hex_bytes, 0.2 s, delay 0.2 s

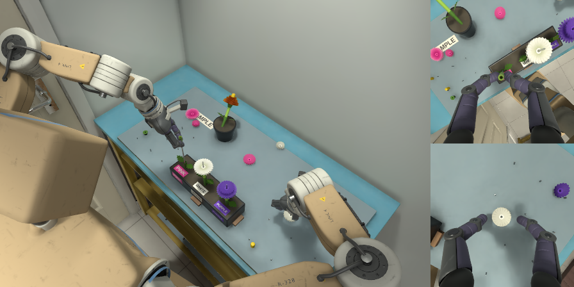R 197 861 436, 9 94 33, 96 1 -28, 54, tips 0 -36 146, 0 35 147. L -132 718 595, 34 94 8, 24 0 -97, 5, tips 0 10 146, 0 -11 146. Base. Camera 917, -3 78 63, 100 4 0

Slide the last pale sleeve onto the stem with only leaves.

7DF7FD8668008008009178008008008008008007DF805856800800800FFF800800800800800800800800800
